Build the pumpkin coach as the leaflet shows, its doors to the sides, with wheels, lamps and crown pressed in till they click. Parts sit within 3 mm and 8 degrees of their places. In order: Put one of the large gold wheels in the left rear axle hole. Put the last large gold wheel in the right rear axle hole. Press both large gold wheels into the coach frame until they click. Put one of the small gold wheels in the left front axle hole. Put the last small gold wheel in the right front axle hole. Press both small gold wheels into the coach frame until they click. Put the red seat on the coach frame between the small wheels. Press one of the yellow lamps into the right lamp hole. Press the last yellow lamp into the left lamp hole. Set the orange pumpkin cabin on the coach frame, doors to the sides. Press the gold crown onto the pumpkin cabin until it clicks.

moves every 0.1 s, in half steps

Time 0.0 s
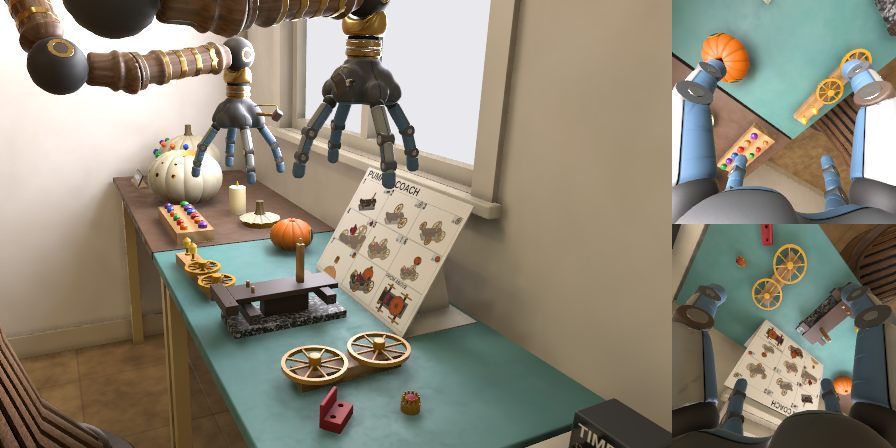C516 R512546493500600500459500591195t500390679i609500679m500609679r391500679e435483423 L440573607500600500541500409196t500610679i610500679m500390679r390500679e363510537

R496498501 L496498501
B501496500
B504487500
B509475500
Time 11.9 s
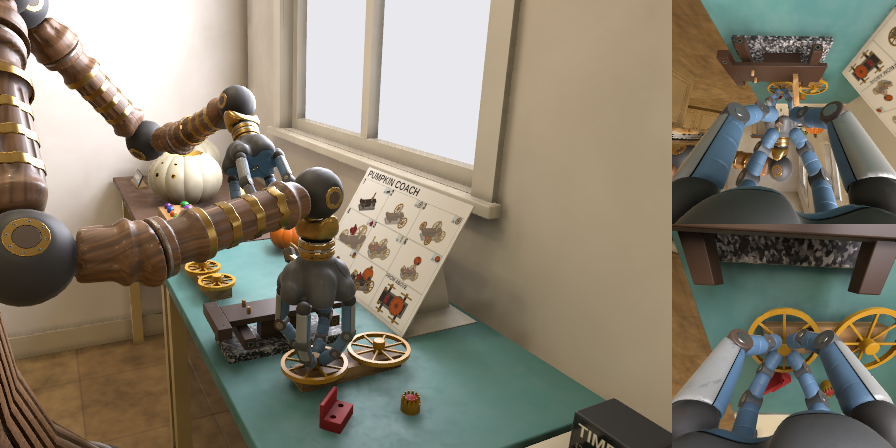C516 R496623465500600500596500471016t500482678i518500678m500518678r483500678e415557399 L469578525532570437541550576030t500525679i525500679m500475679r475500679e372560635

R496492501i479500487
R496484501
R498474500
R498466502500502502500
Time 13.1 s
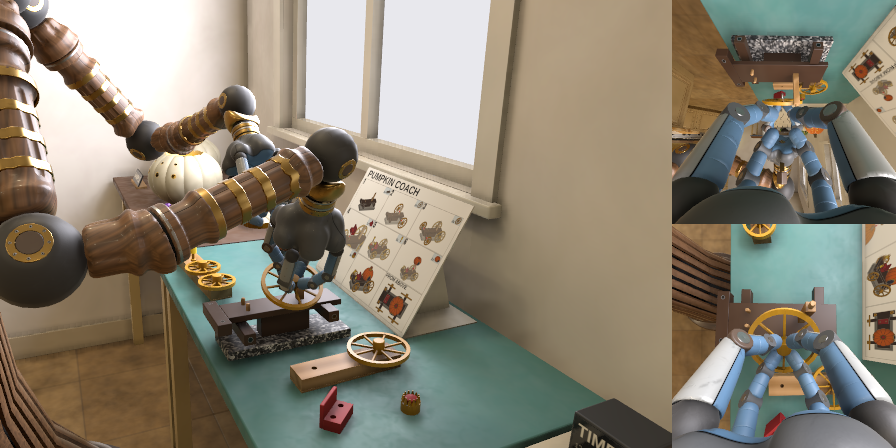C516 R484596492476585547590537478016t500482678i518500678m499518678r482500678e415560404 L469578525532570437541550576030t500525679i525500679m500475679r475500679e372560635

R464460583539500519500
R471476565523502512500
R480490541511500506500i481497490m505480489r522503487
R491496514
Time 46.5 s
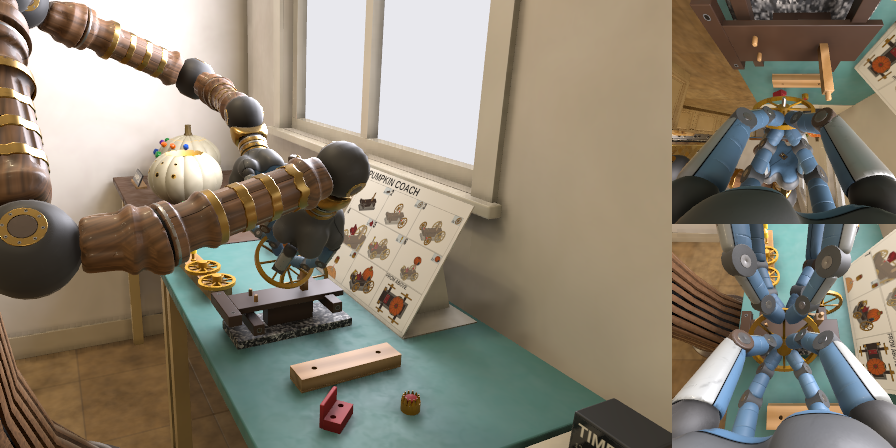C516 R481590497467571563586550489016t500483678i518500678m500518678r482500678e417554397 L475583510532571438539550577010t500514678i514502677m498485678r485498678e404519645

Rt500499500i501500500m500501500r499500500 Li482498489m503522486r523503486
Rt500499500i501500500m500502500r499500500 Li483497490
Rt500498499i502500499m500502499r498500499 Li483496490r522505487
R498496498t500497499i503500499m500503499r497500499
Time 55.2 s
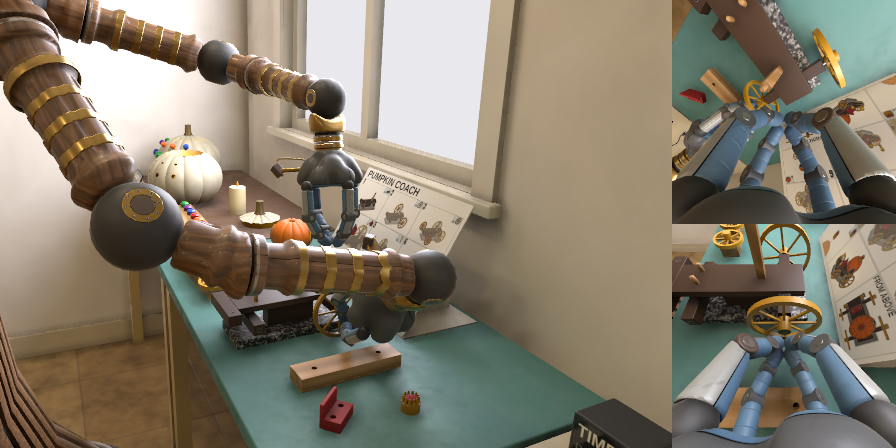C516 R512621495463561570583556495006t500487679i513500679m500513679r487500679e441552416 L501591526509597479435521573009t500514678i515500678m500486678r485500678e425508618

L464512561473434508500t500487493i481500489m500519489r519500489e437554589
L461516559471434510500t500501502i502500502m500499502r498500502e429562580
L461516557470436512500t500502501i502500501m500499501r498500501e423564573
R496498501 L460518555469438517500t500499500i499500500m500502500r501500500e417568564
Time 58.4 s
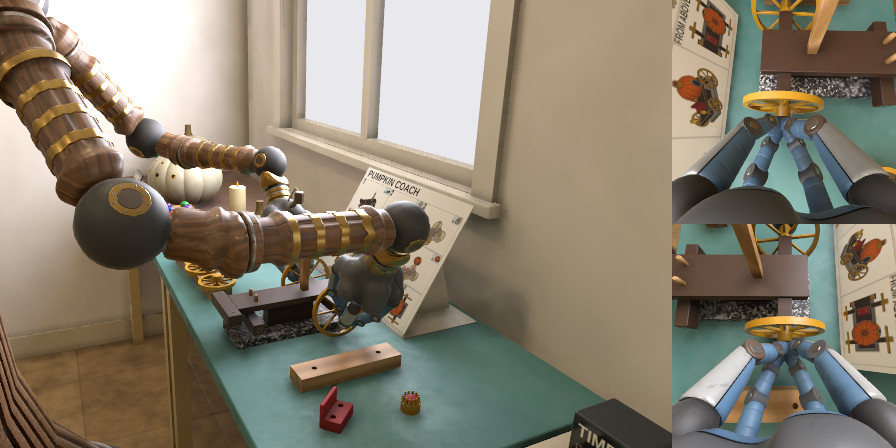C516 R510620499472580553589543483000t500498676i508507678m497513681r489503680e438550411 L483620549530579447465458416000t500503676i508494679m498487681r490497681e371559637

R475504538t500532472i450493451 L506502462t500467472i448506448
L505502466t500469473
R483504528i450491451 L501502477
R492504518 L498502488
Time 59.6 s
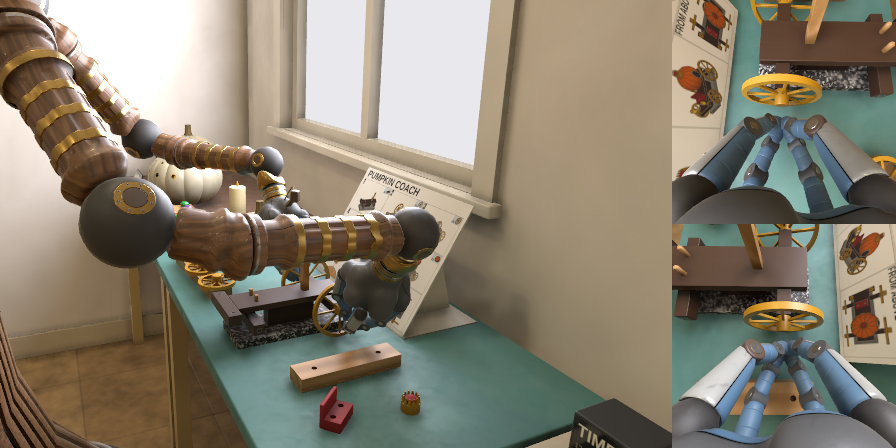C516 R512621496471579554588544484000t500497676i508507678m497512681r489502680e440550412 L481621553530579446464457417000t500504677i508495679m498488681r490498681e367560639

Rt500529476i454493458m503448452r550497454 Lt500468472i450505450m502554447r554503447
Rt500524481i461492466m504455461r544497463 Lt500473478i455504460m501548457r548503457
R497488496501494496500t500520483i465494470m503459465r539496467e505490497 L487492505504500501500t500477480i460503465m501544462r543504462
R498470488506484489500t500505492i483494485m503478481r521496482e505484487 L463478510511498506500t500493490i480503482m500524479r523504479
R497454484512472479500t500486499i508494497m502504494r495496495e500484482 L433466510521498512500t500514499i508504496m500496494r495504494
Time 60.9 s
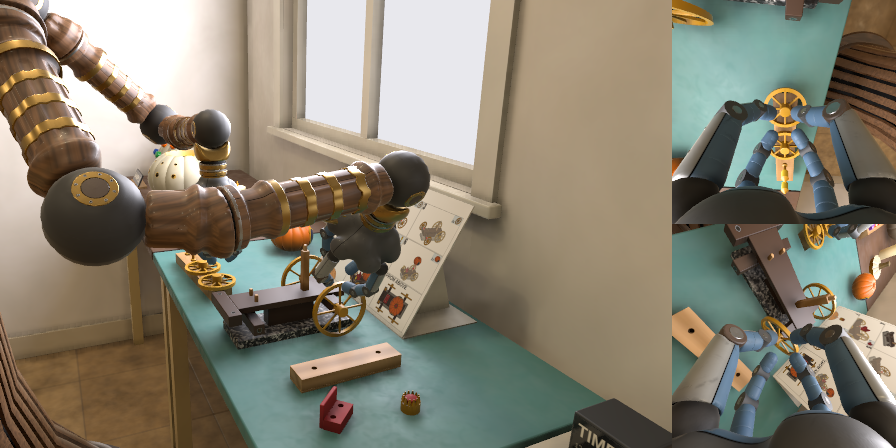C516 R506597492471576558575480563033t500474678i527499679m499526679r474498678e435545401 L437611553502600498477499403036t500527678i528500679m498472679r472502678e379550641

R470458514524442460500i499501500r501501500 L492516500m501501500r501499500
R469464517524444460500
R465468519526446458500i498501500m501499500r501501500 Lt500499500i499500500m501501500r501499500
R462470524526446458500e489508498
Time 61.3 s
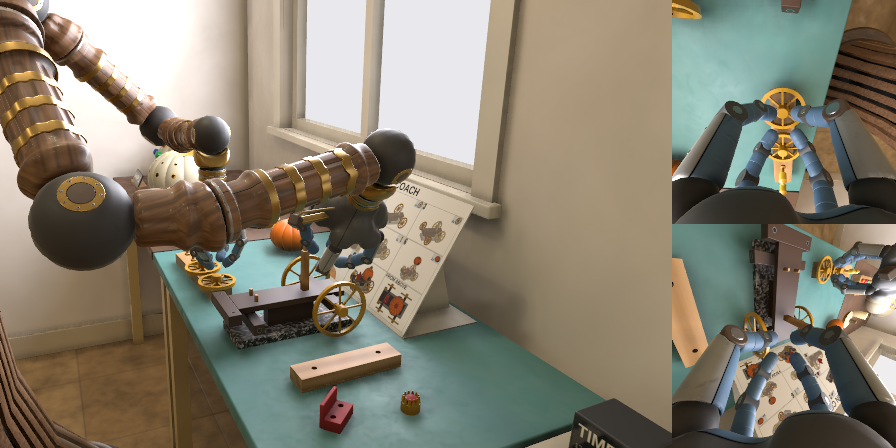C516 R499587496470575559524446580031t500475678i526500679m500526679r475499679e431547400 L435614553500600500477500403035t500527678i527500679m499473679r473501679e379551641

R459474527526444458500i499500500e494506499
R457476529526444458500e491510504
R456478532526446458500e489514506
R453480530526446458500
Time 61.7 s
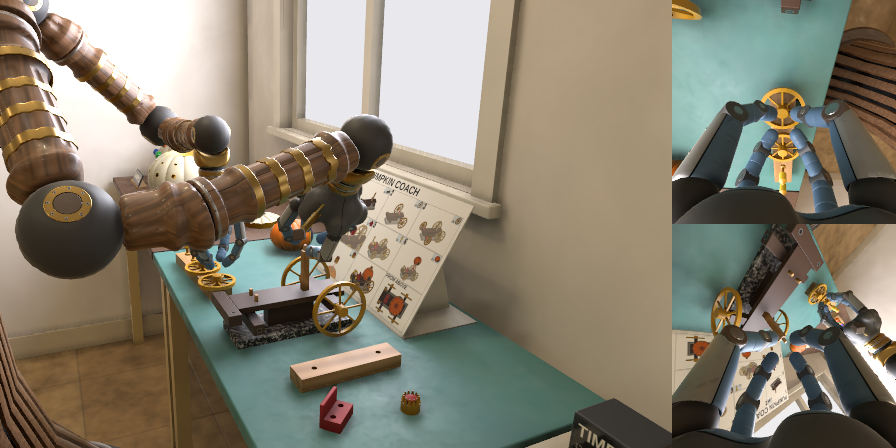C516 R490582502469573561471432567031t500475678i525500679m500525679r475500679e428549399 L435614552500600500477500403033t500526678i526500679m500474679r474500679e380551641

R452484526526446456500
R452486524526446456500
R448488525526446456500
R452494526524452460500e481516506
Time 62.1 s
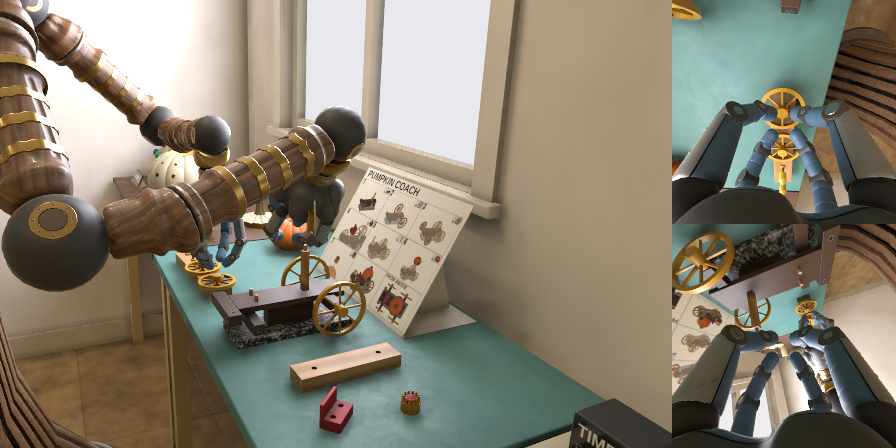C516 R480579508468572562427440532031t500475678i525500679m500525679r475500679e423554400 L435614552500600500477500403033t500526678i526500679m500474679r474500679e380551641

R459504527519464472500e485514507
R470510523510478481500
hold
R495500503502498500500
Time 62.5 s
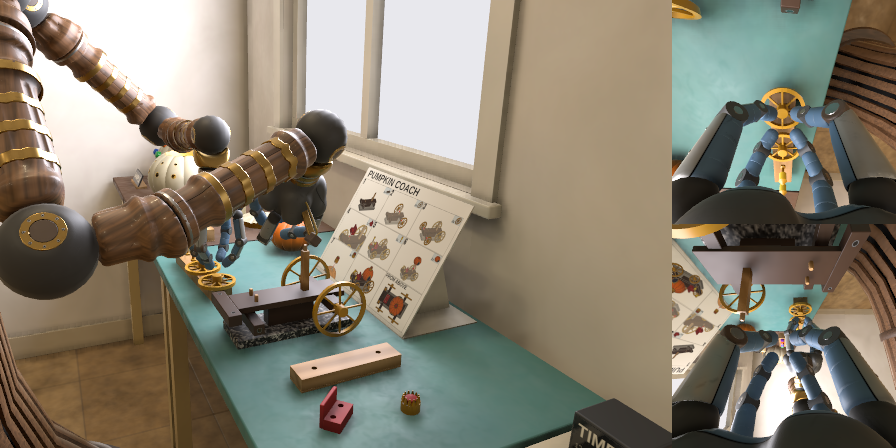C516 R474580512468571563414450512031t500475678i525500679m500525679r475500679e420556402 L435614553500600500477500403033t500526678i526500679m500474679r474500679e380551640

hold
R498498500500500500500
L498502502
L498512502
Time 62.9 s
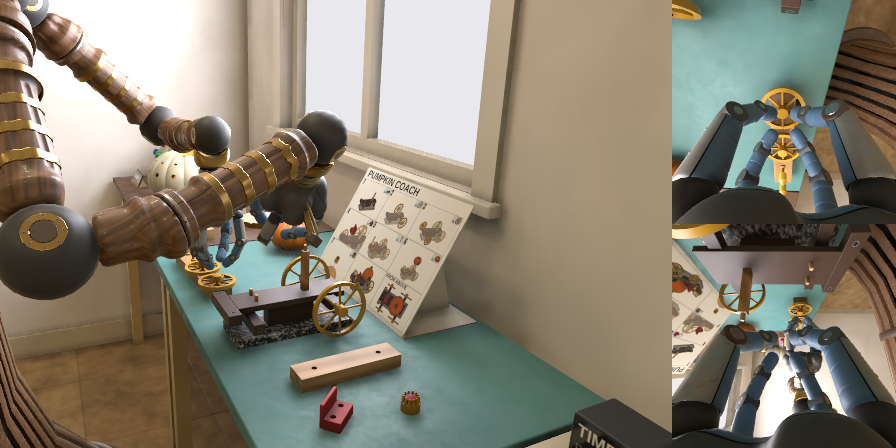C516 R474580512467571563414450512031t500475678i525500679m500525679r475500679e420556402 L435614553500600500477500403033t500526678i526500679m500474679r474500679e379551640

L500522502
L500528502
L498528500
L496524501e500502498
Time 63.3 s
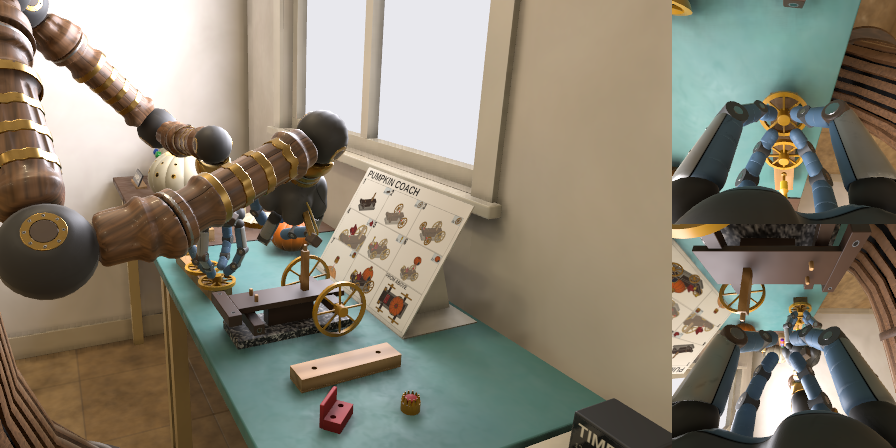C516 R474580512467571563414450512031t500475678i525500679m500525679r475500679e420556402 L436620553500600500477500403033t500526678i526500679m500474679r474500679e378553640

L496516501t500496500i495500500m500504500r504500500
L498508500t500491500i490500500m500510500r510500500
L498504500t500489501i488500500m500512500r512500500
Lt500494501i495500500m500506500r506500500
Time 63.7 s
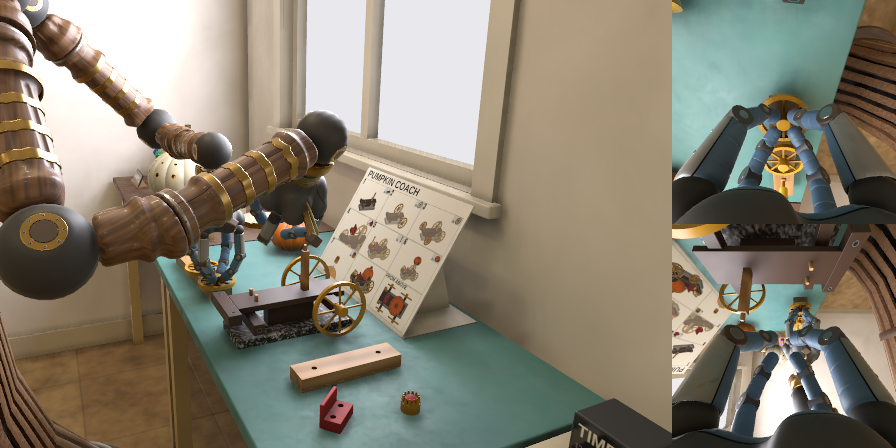C516 R474580512467571563414450512031t500475678i525500679m500525679r475500679e420556402 L436623553500600500477500403019t500519679i519500680m500481679r481500679e378553640

Lt500497498i493500496m500506496r506500496
Lt500492493i485500490m500515490r515500490
R496498503 Lt500486490i477500485m500523485r523500485
Lm501521487r521499487
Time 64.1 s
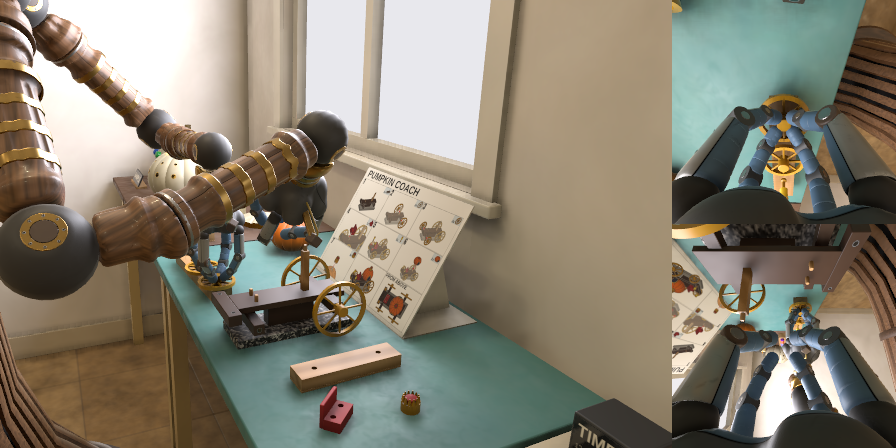C516 R474580512467571563414450512031t500475678i525500679m500525679r475500679e420556402 L436623553500600500477500403016t500518678i518500678m499482678r482501678e378553640

Li479500487
L496494501
L496488501
L498480500
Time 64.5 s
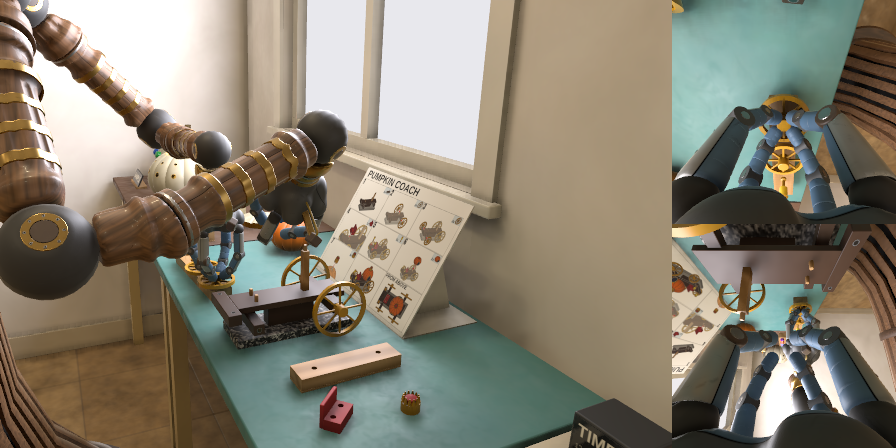C516 R474580512467571563414450512031t500475678i525500679m500525679r475500679e420556402 L436622553500600500477500403016t500518678i517500678m500482678r482501678e378553640

L498472502
L502464500500500498500
L505456495495500497500e509488506
L521448481484502491500e496494511
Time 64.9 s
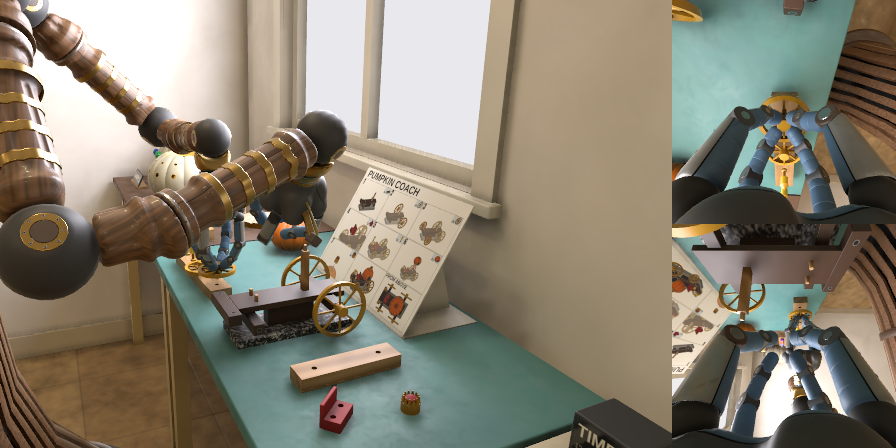C516 R474580512467571563414450512031t500475678i525500679m500525679r475500679e420556402 L436614552501600498477499403016t500518678i517500678m500482678r482501678e379551641

L546444464465504481500e472506514
L562442452452504473500e454518514
L569442449447506470500e446528507
L571442448446506468500e446536497
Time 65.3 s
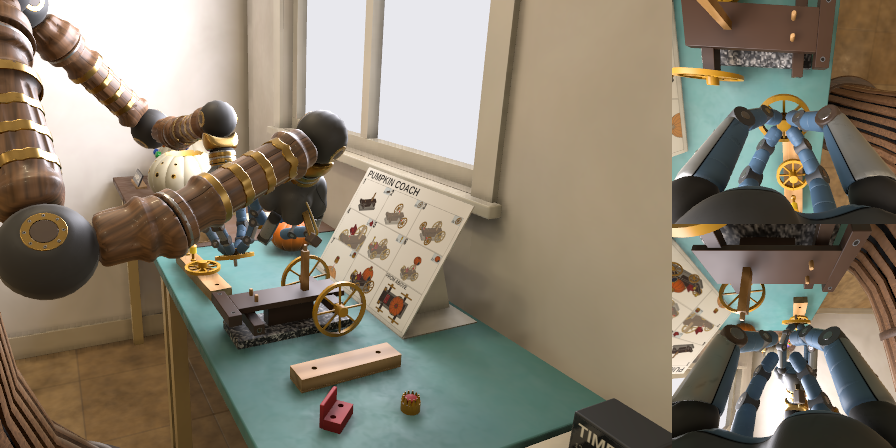C516 R474580512467571563414450512031t500475678i525500679m500525679r475500679e420556402 L450601541518593467471473408016t500518678i517500678m500482678r482501678e371554643

L571442446446504468500e450540486
L565450450453504473500e465536477
L550468455470502482500e488526472
L530484465483500489500e501516477
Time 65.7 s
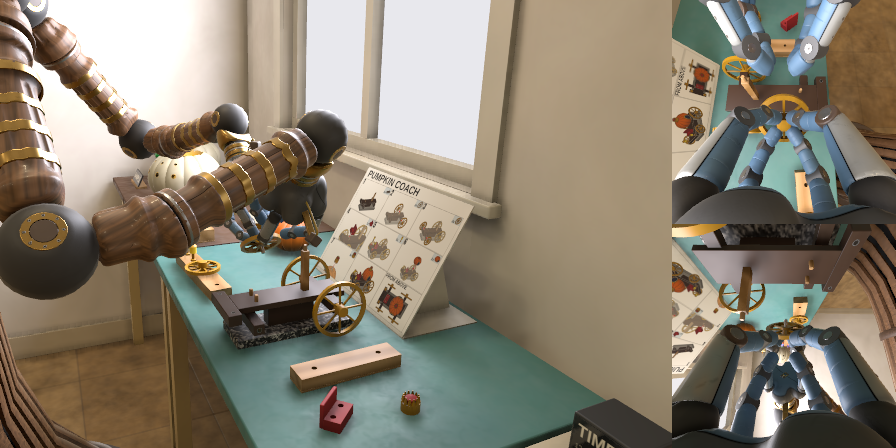C516 R474580512467571563414450512031t500475678i525500679m500525679r475500679e420556402 L464591529531574440461452421016t500518678i517500678m500482678r482501678e366561639

L510494481
hold
L496500501498500498500
hold
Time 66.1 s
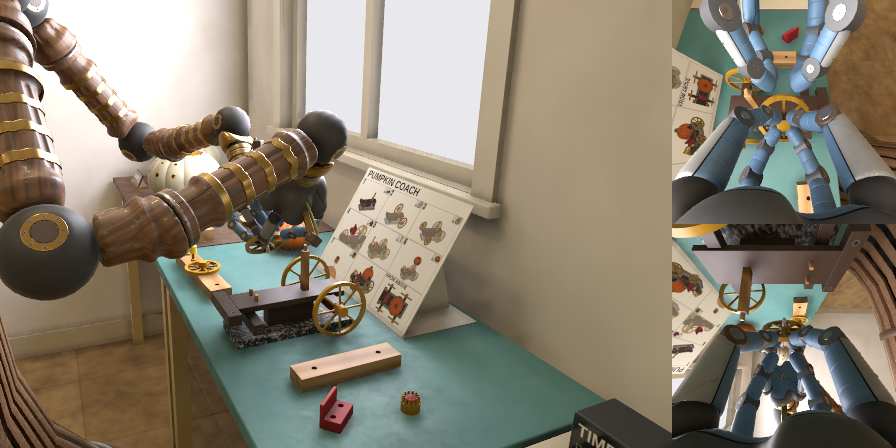C516 R474580512467571563414450512031t500475678i525500679m500525679r475500679e420556402 L466590527533571438461450423016t500518678i517500678m500482678r482501678e366562637

hold
hold
hold
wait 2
R495504503
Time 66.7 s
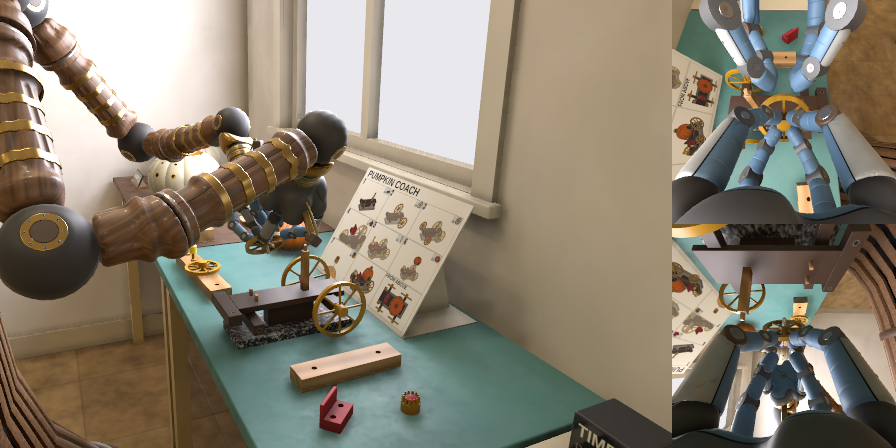C516 R474581512467571563414450512031t500475678i525500679m500525679r475500679e420556402 L466590527533571437460450423016t500518678i517500678m500482678r482501678e365562637

R493512508500498500500 L498500500
R492516512
R491518514
R491514514
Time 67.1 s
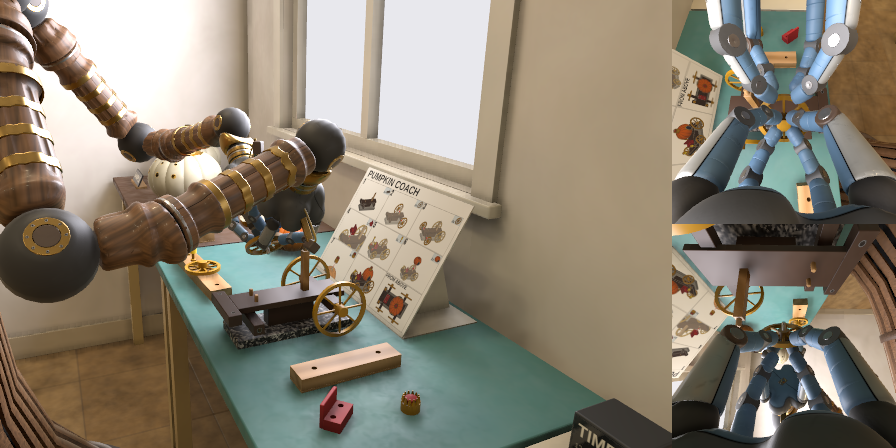C516 R472585515467570563414450511031t500475678i525500679m500525679r475500679e419558403 L466590527533571437460450423016t500518678i517500678m500482678r482501678e365562637

R490510512t500502500i497500500m500497500r502500500
R491506508t500504500i495500500m500494500r505500500
R495502505t500504500i495500500
Rt500504500i495500500m500494499r505500500
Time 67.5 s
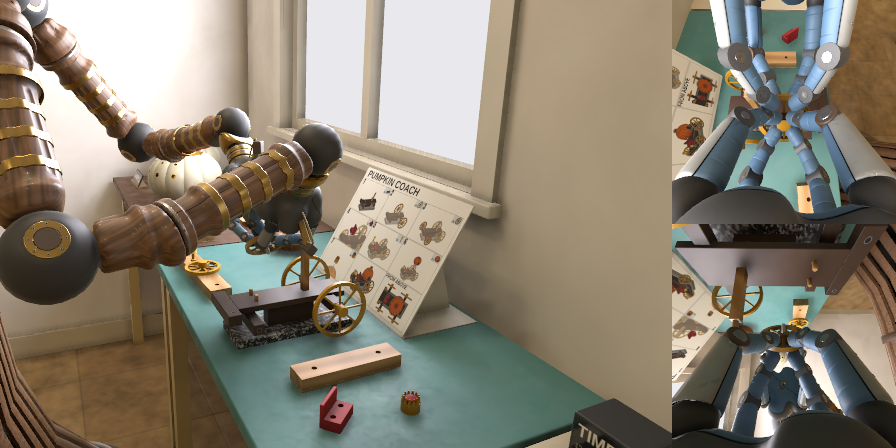C516 R471586516467570563414450511022t500479679i521500679m500520679r479500679e419559404 L466590527533571437460450423016t500518678i517500678m500482678r482501678e365562637

Rt500504501i494500500m500494500r505500500
Rt500504500i500500499m500494499r505500500
Rt500500499m500494500r505500500
Rt500499499m500500499r506500500
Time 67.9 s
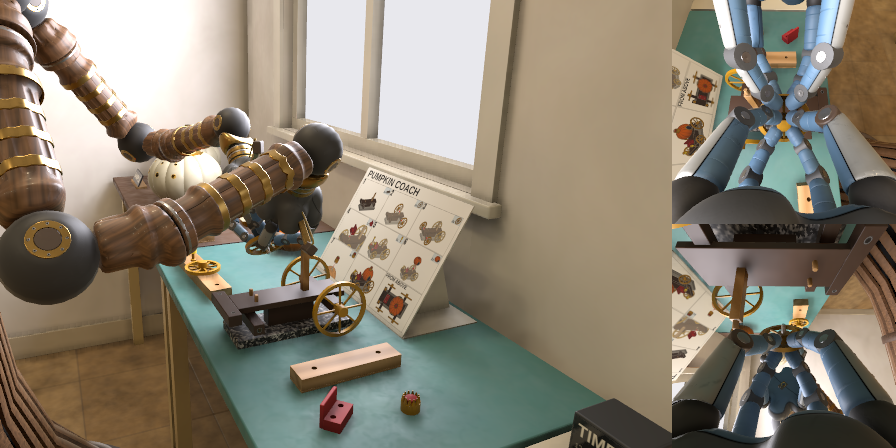C516 R471586516467571563414450511016t500480679i520499679m500515680r484500680e419559404 L466590527533571437460450423016t500518678i517500678m500482678r482501678e365562637

Rt500507497i489501496m500491495r508500496
Rt500514494i480501491m500484490r514500490 Lt500490494i484500491m500515491r515500491
Rm501484491r514499490 L496498503t500497498i494500497m500505497r505500497
Ri485501492m502484491 L496496503t500501500i501500500m500499500r499500500
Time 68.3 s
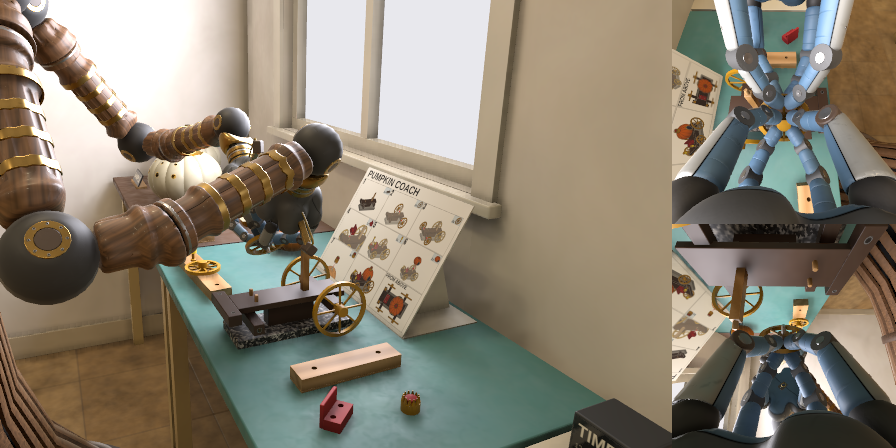C516 R471586516467570563414450511010t500484678i514498677m498514678r486502678e419559404 L466590527533571437460450423018t500519678i518500678m499482678r481501678e365562637

R498498500i487503493m503484491r514497491 L496498503t500501500i501500500m500499500r499500500
Rr514496491 Lt500501500i502500500m500498500r499500500
Ri488504493m504485491 Lt500502500i502500500m500498500r498500500
L496496503t500502499i502500499
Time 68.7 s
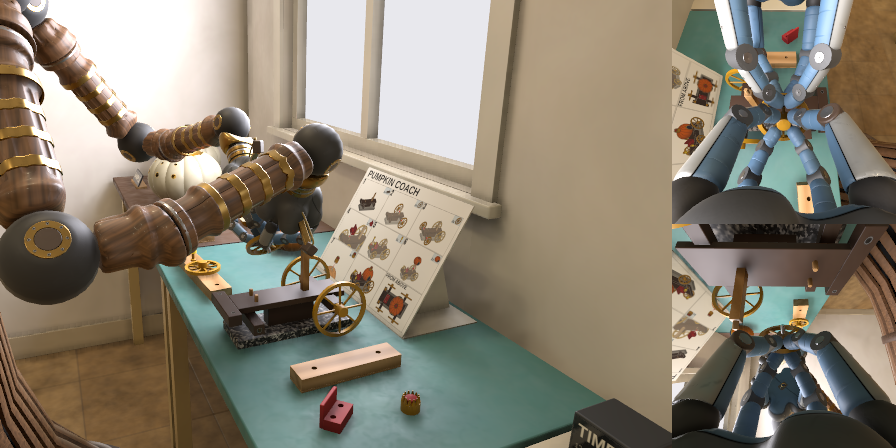C516 R472586516467571563414450511010t500484678i515498678m499513678r486502678e419559404 L466590527533571437460450423022t500521678i521500679m499479678r479501678e365562637

L489484515m500498500
R496498501500500498500i487505493r514495492 L480472533505500503500
R491502504495500497500 L469470558518500508500t500501501i502500501m500498500r498500500e513460544
R484508510489500494500 L459474580530500516500t500501501r498499500e528438557
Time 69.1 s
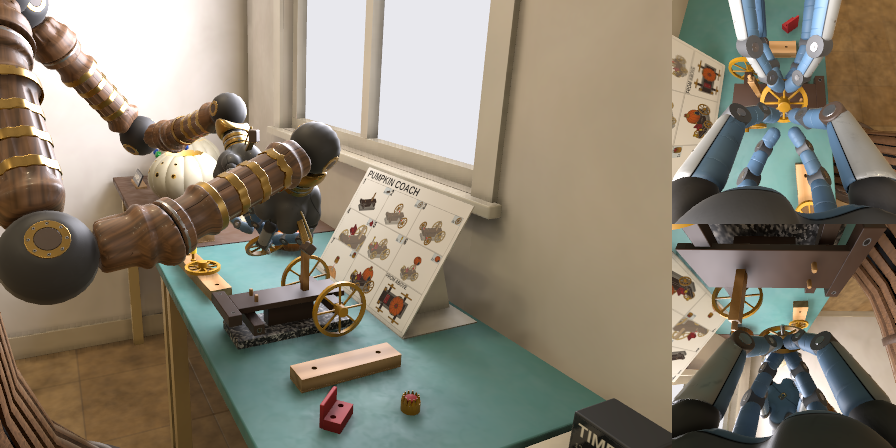C516 R471587516468573561413452512010t500484678i515498678m499513678r486501678e419559404 L461585536530577444463456419026t500523678i522500678m499477678r478501678e365558642

R471518518477500488500i487506493r514494492 L452480594537500521500t500501501i502500501e535428558
R458530525466500483500 L451482596541502522500e540424553
R444540534456500476500t500511494i486507492m504484490r516494490 L451482596543502522500t500501500m501499500r499500500e545420548
R436546538450500474500t500512493i484507491m505481489r518494489 L450482594542500524500e543420540
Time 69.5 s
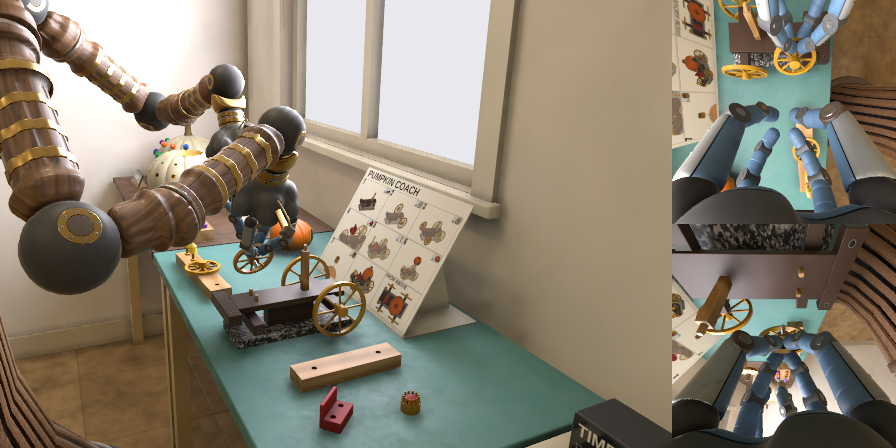C516 R461595522480590538408470524010t500484678i515498678m499513678r486501678e425556405 L450582558517594470468477408028t500524678i524500679m500476678r476500679e371543654

R438544537450502474500t500513493i483507490m505480488r519494488e570496563 L455484587539500522500e539428531
R444540534454502475500t500514491i481507488m505478486r521493486e562510583 L461484578537500519500e535438523
R448542533459500478500e569502588 L465488567532500518500e533438522
R453546528461500480500e570492590 L471490555526500515500e532428524
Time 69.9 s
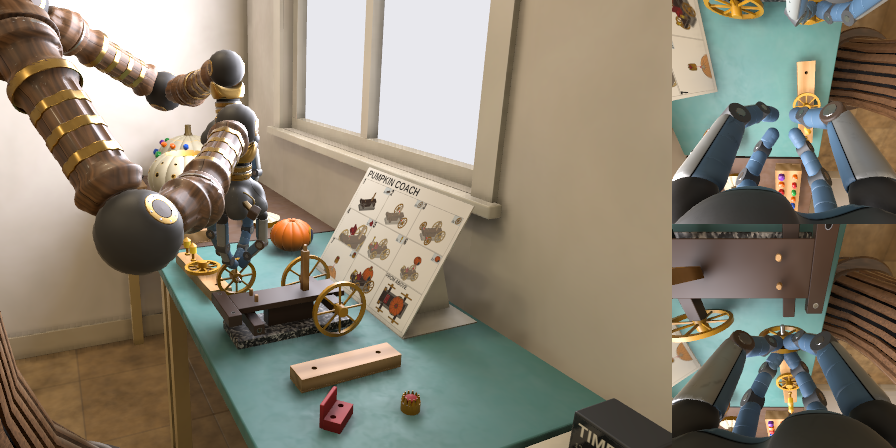C516 R450606528498600505405496530009t500485677i514498677m499513678r486501677e440556421 L442580575504600494470496405028t500524678i524500679m500476678r476500679e377529661

R464546522470500484500i482508489e552492575 L481492537517500511500e526434519
R480538510486500493500e538482537 L489496517e516464509
R494524501e530476506 L496498503502500502500e508490500
R499508496t499512493i484509490m506481487r518491488e514484497
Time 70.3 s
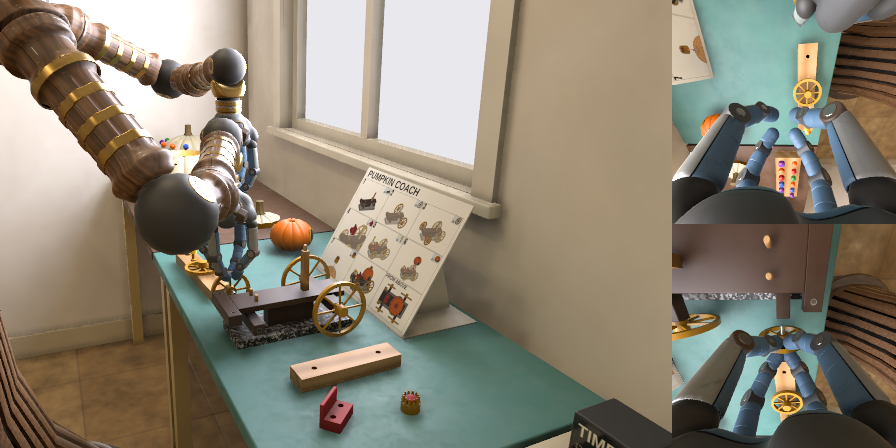C516 R447613530503600494405505531009t500485677i514498677m499513678r486501677e449552430 L440579579500600500470500405028t500524678i524500679m500476678r476500679e380520664

Rt499509495i488510493m506485490r514491491
Rt499509495m506485491
R498500500t499509495
hold
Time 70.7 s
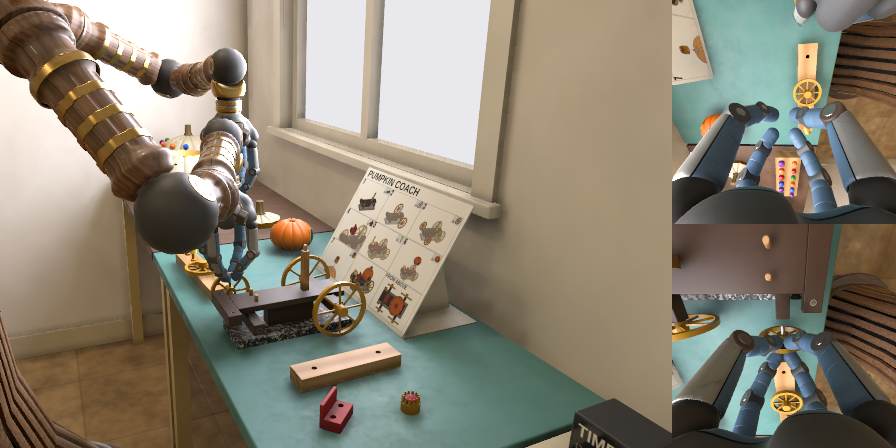C516 R447613530503600495405504531010t500484678i515499678m499514678r486501678e449552430 L440579579500600500470500405028t500524678i524500679m500476678r476500679e381520664

hold
R500500498 L498498498
hold
Rt499509495m507484491r515490491
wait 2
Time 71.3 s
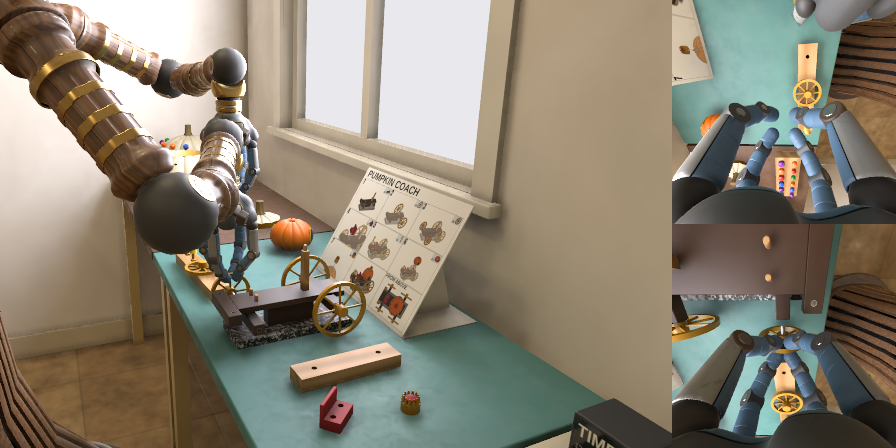C516 R447613530503600495405504531010t500484678i515499678m499514678r486501678e449552430 L440579579500600500470500405028t500524678i524500679m500476678r476500679e381520664

R500498498e511490502
R499500496e518482500
R501500494e520478498
R502500491t499510495m508484490e518478496
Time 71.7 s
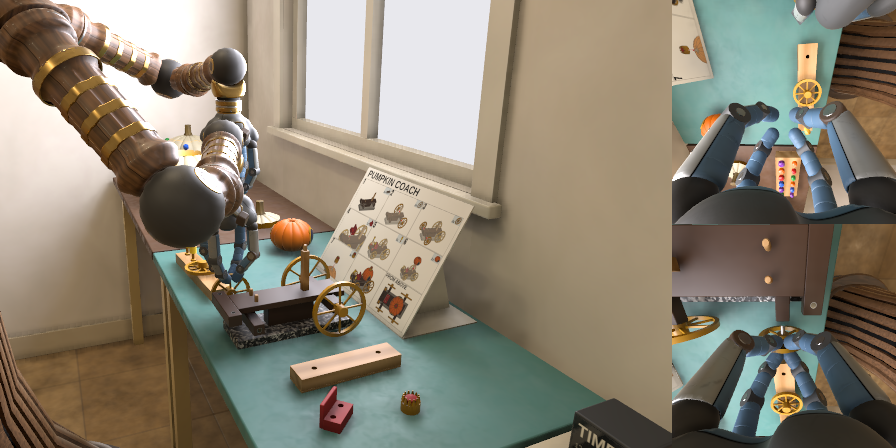C516 R448613529503600495405504531010t500484678i515499678m499513678r486501678e452549429 L440579579500600500470500405028t500524678i524500679m500476678r476500679e381520664

R502500489e509484494
R501500487500500500500
R503500487
R505500487
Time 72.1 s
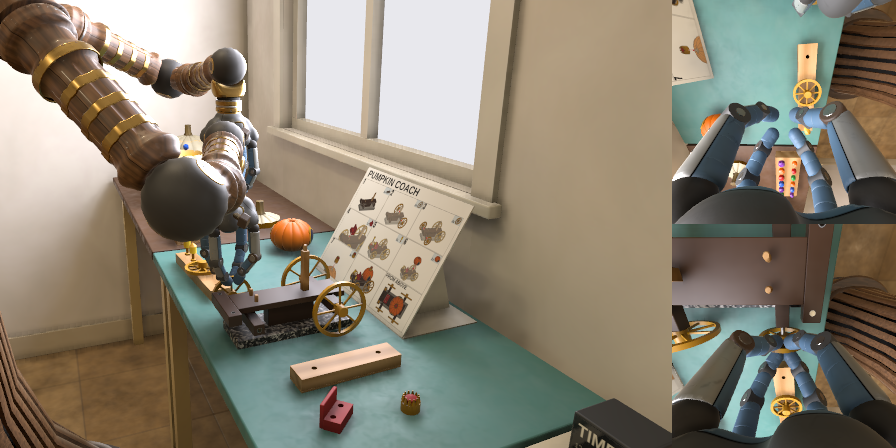C516 R449614526503600495405504531010t500484678i515498678m499513678r486501678e453546426 L440579579500600500470500405028t500524678i524500679m500476678r476500679e381520664

R505500487
R504500489
R501498494
Rt499510494m509485491
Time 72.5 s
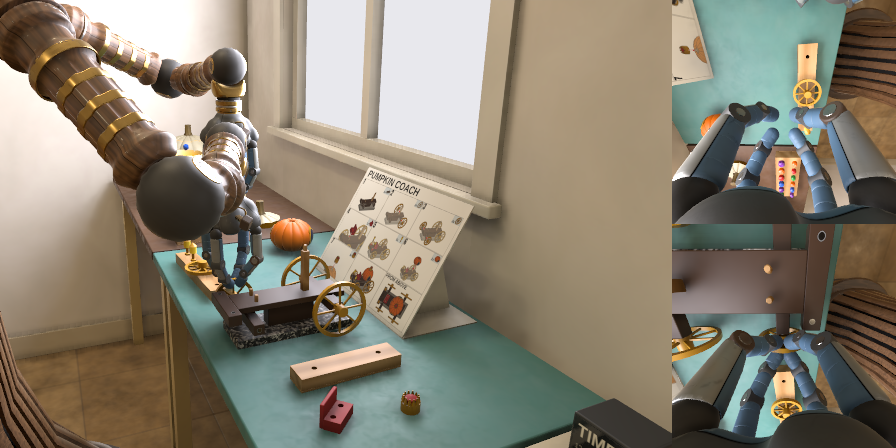C516 R450614524503600495405504531010t500484678i515498678m499513678r486500678e452545424 L440579579500600500470500405028t500524678i524500679m500476678r476500679e381520664

Rt499510494r514491491
Rt499510494
Rt499508496i490507495m507488493r511496494 L496500499t500502500i503500500m500498500r498500500
Rt500503499i497503498m502496498r504498498 L491508498
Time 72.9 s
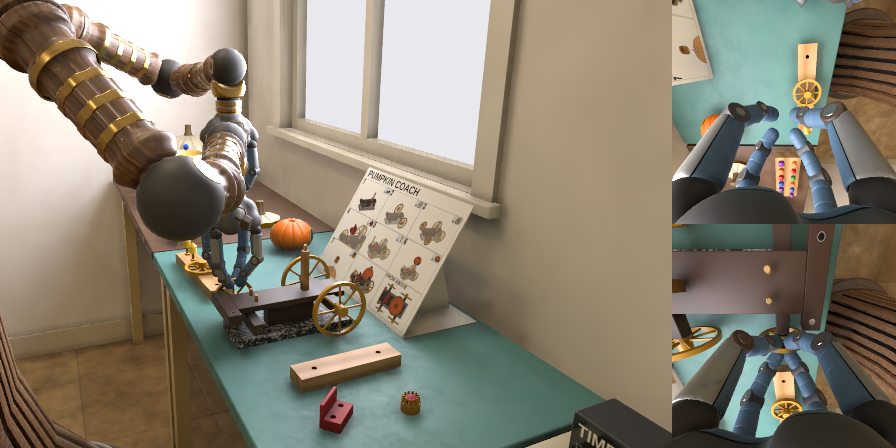C516 R450614524503600495405504531010t500484678i515498678m499514678r486501678e452545424 L440579579500600500470500405030t500525678i525500679m500475678r475500678e381520664

R498496500t500499500i501500500m500501500r499500500 L485520497
Rt500499500m500501500r499499500 L474538493500496500500
Rt500498500i502501500m500502500r498499500 L463556489500494500500
Rt500498500i502501500m501502500r498499500 L452574487502494500500e469542496
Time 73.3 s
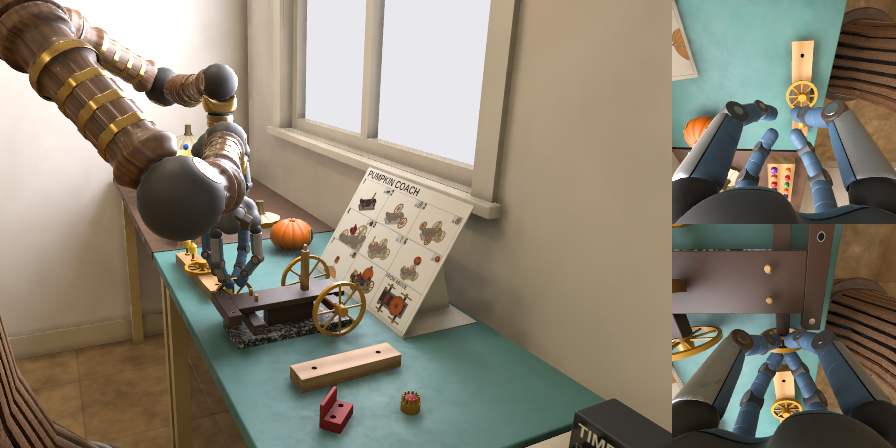C516 R450614524503600495405504531015t500481679i517498678m498516678r483502678e453545424 L434590577500600500473500404032t500526678i527500679m500474678r474500679e376526663

R498496498t500494500i506501500m501508500r494499500 L446586485502492500500e462544496
R502478498502500502500t500493500i508502500m502509500r492498500 L446590485500492500500e458546492
R509456492509500504500t500496500i506502500 L450586486500494500500e460542494
R532438477525500513500i503501501e502440420 L468570492e472532494
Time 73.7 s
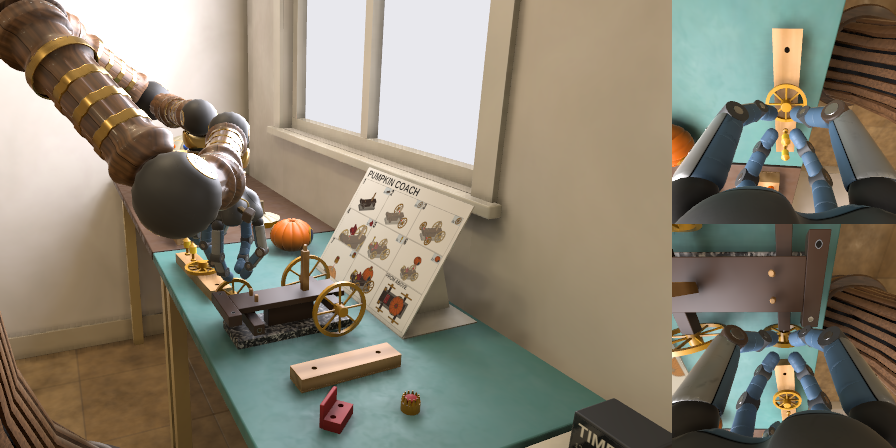C516 R451609524501600498405502531029t500475679i524500678m500524678r477500678e452544421 L424607575500600500478500403032t500526678i527500679m500474678r474500679e368536662

R552428465544500524500r499500501e493394371 L487548497e485518495
R562424456553500528500e461404361 L497522496e495508497
R562426456555500529500e426456383 Le500502500
R565426458555500529500e413500414
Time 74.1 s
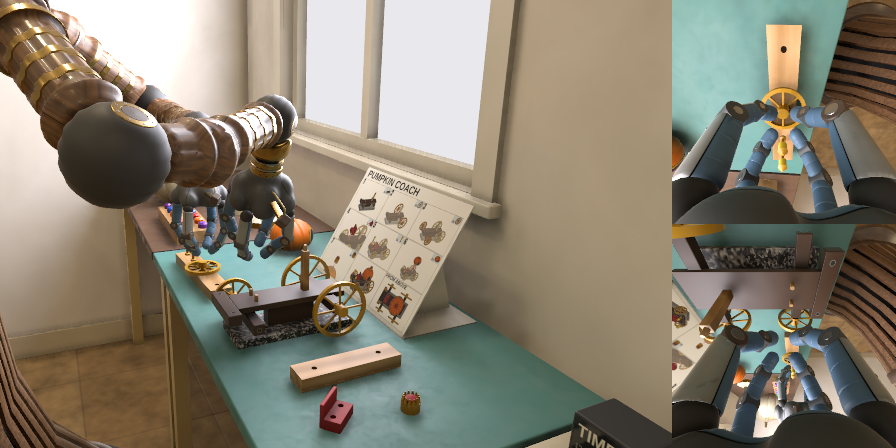C516 R463593516483593532407474526030t500475679i525500679m500525679r476500679e445526394 L422614574500600501478501403032t500526678i527500679m500474678r474500679e366538661

R565426460557500529500
R550446475548502523500 L498500502
R531472492532502516500
R513490501518500508500
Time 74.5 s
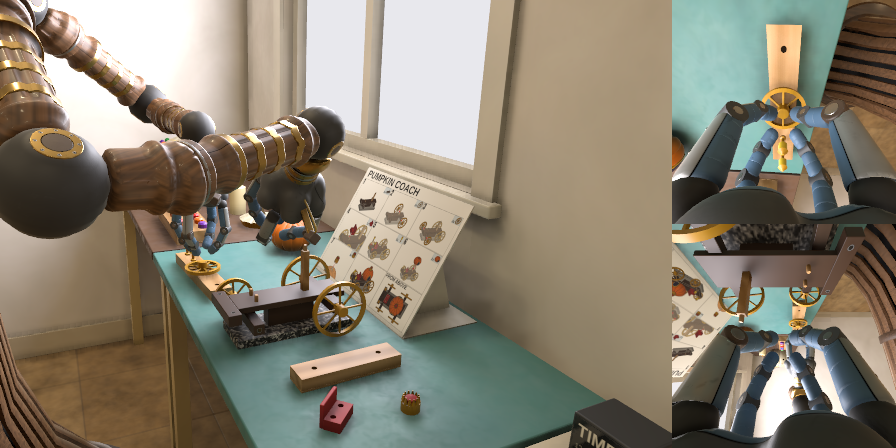C516 R473581511469573561414452514030t500475679i524500679m500525679r476500679e431533387 L422614574500600501478501403032t500526678i527500679m500474678r474500679e366538661

hold
hold
hold
hold
